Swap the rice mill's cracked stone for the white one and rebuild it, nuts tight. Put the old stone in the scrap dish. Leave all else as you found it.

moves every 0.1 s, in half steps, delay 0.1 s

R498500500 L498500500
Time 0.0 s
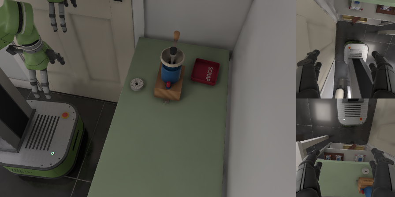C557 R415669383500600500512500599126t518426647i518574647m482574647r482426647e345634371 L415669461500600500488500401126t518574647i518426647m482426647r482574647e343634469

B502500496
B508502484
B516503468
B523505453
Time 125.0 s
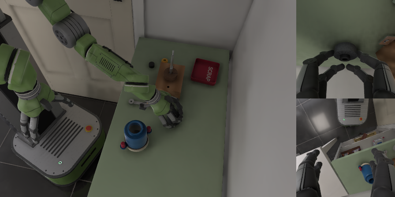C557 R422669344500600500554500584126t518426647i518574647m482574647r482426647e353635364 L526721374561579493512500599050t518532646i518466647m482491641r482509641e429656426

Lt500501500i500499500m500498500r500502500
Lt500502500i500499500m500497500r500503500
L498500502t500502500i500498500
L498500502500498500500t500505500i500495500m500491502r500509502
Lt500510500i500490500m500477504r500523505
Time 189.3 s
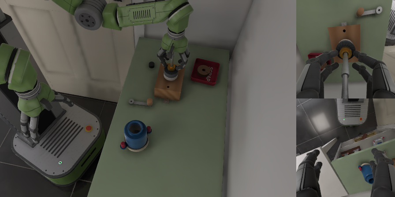C557 R423669345500600500554500584126t518426647i518574647m482574647r482426647e353634364 L522693421500600500402500521037t518526646i518474646m482474647r482526647e448645438

L484498499500406500500
L488500497500432500500t500498500i500502500m500503500r500497500
L492498498500462500500t500492500i500508500m500508500r500492500
L496498500500486500500t500488500i500511500m500512500r500488500
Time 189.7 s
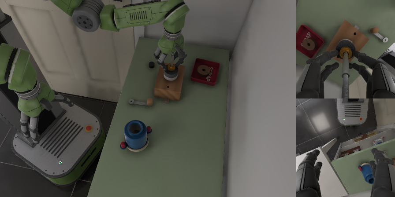C557 R423669345500600500554500584126t518426647i518574647m482574647r482426647e353634364 L519694420500600500408500460034t518525646i518475646m482476647r482525647e446648438

L498498500500496500500t500488500i500511500m500512500r500488500
Lt500498499i500503499m500502499r500498499
Lt500495497i500509496m500504497r500496497
Lt500491495i500515493m500508495r500492495
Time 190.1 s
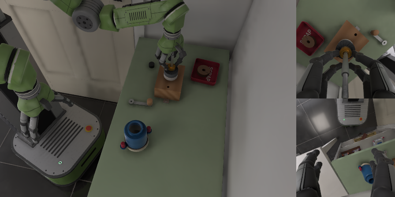C557 R422669345500600500554500584126t518426647i518574647m482574647r482426647e353634364 L519693420500600500410500457027t518521648i518478648m482486646r482514646e445648438

Lt500490496i500515494
Lt500487496i500516495m500508497r500492497
L498498502500514500500t500489497i500514496m500502500r500498500
L502498502500536500500t500490497i500512497m500500501r500501501
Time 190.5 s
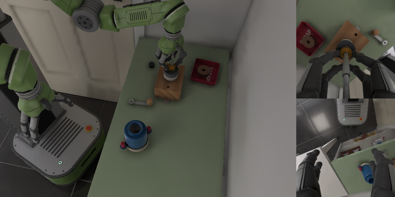C557 R423669345500600500554500584126t518426647i518574647m482574647r482426647e353634364 L519694420500600500409500458025t518521647i518479646m482493642r482507642e445648438

L508498502500562500500t500492497m500498501r500502501
L512498503500590500500i500512497
L514498499500606500500t500493498i500511497m500498501r500502501
L514500495500612500500
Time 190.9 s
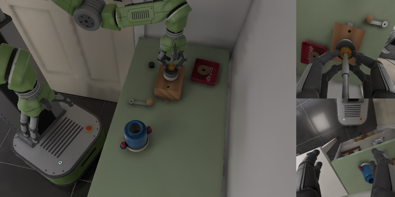C557 R423669345500600500554500584126t518426647i518574647m482574647r482426647e353634364 L521694421500600500400500510026t518520647i518479647m482492643r482509643e447646438

L514498493500612500500i500510497m500498501
L511498488500612500500r500501500
L509500486500612500500t500493498
L505498484498612500500r500501500
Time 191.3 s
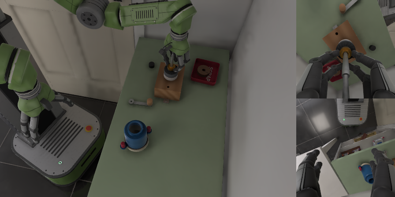C557 R423669345500600500554500584126t518426647i518574647m482574647r482426647e353634364 L525694419500600500440500580026t518520647i518479647m482490644r482510644e450643437

L501498484498612500500
L497498482500612498500
L493498484500612498500
L491498484500612500500
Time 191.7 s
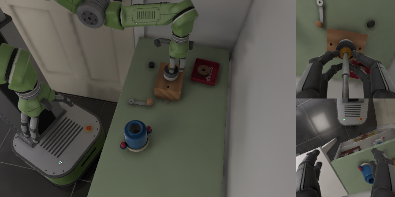C557 R423669345500600500554500584126t518426647i518574647m482574647r482426647e353634364 L525694415500600500520500598026t518521647i518479647m482490644r482511644e451641435

L487498485500612500500
L484500489500612500500
L482500491500612500500
L480498495500612500500
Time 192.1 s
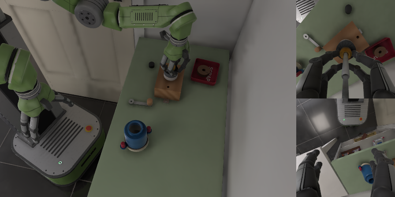C557 R423669345500600500554500584126t518426647i518574647m482574647r482426647e353634364 L523694412500600500586500551026t518521647i518479647m482490644r482511644e450640434

L480498497500614500500
L480498501500612500500
L480498505500612500500
L482500509500612500500
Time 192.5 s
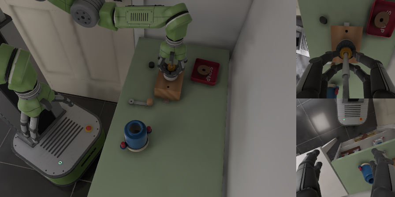C557 R423669345500600500554500584126t518426647i518574647m482574647r482426647e353634364 L519694412500600500596500470026t518521647i518479647m482490644r482511644e447639434

L483500511500612500500
L485498513500612500500
L489498516500600500500
L493498514500578500500
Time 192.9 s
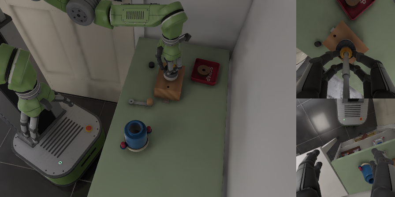C557 R423669345500600500554500584126t518426647i518574647m482574647r482426647e353634364 L517694414500600500543500410026t519521647i518479647m482490644r482511644e443638436

L496498508500550500500
L498498504500522500500
L498498502
hold
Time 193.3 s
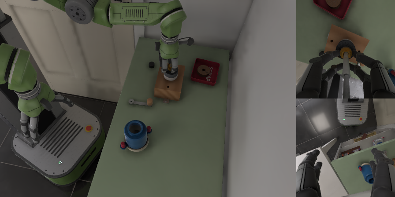C557 R422669345500600500554500584126t518426647i518574647m482574647r482426647e353634364 L516694416500600500513500401026t519521647i518479647m482490644r482511644e442638437

hold
L498498502500508500500t500483493i500521492m500512494r500488495
L498498504500518500500t500470485i500539479m500529482r500471483
L498498506500526500500t499459474i500552462m500539468r500461468
L498498506500532500500t499460475m500536470r500464470
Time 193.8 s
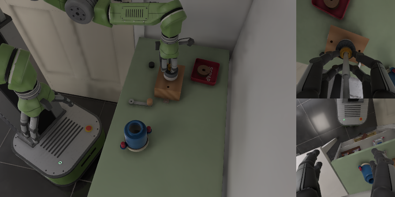C557 R423669345500600500554500584126t518426647i518574647m482574647r482426647e353634364 L516694416500600500508500400024t519520647i518480646m482495642r482505642e442637437

L498498506500530500500t499459475i500552462m500536471r500464471
L498498506500526500500
L498496504500516500500
hold
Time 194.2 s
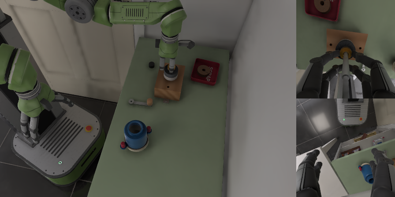C557 R423669344500600500554500584126t518426647i518574647m482574647r482426647e353634364 L516694417500600500486500401023t519519646i518480646m482496641r482505641e442637437

hold
L498498504500508498500
L498498504500518498500
L500496506500528500500
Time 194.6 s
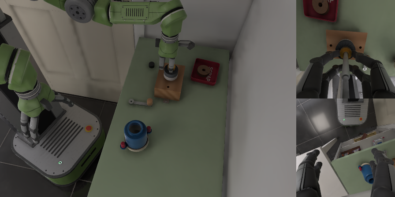C557 R423669344500600500554500584126t518426647i518574647m482574647r482426647e353634364 L516694417500600500482500402023t519519646i518480646m482496641r482505641e442637437

L500496506500532500500
L500498506500532500500
L500498506500526500500
L500496504500516500500
